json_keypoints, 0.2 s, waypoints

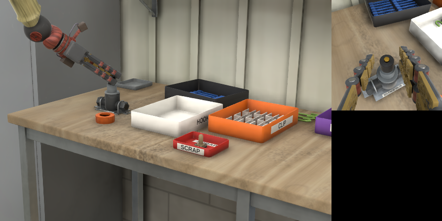R 721 -156 120, 64 -50 -58, -62 -79 1, 47. Camera -793 -1046 505, 87 40 -28, 42 -91 1
{"arm": {"points": [644.9, -95.0, 190.3, 741.7, -129.3, 119.9, 700.7, -181.7, 120.5]}}

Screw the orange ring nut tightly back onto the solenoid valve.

{"arm": {"points": [643.2, -93.8, 195.4, 740.1, -128.1, 125.1, 699.1, -180.5, 125.6]}}
